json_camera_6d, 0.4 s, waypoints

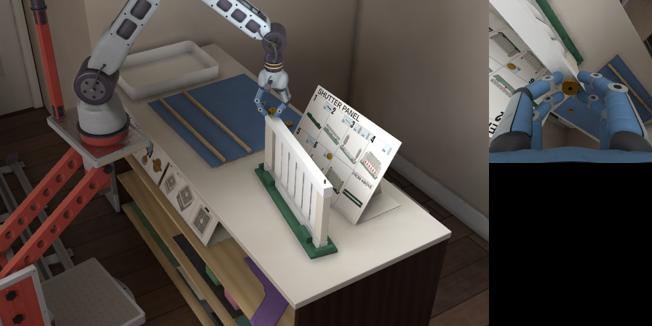R 91 -174 2180, 0 81 58, -97 -14 19, 21, tips 18 -18 147, 18 18 147, -18 18 147, -18 -19 146. Base. Camera 1404, 0 -81 -58
{"arm": {"position": [0.091, -0.174, 2.180], "rotation": [-0.237, 0.567, -0.789, -0.972, -0.139, 0.192], "gripper": 0.021, "thumb": [0.018, -0.018, 0.147], "index": [0.018, 0.018, 0.147], "middle": [-0.018, 0.018, 0.147], "ring": [-0.018, -0.019, 0.146]}, "base": [0.000, 0.000, 0.000]}

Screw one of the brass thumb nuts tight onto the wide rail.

{"arm": {"position": [0.091, -0.174, 2.180], "rotation": [-0.334, 0.551, -0.765, -0.943, -0.196, 0.271], "gripper": 0.010, "thumb": [0.018, -0.012, 0.147], "index": [0.018, 0.014, 0.147], "middle": [-0.018, 0.012, 0.147], "ring": [-0.018, -0.014, 0.146]}, "base": [0.000, 0.000, 0.001]}
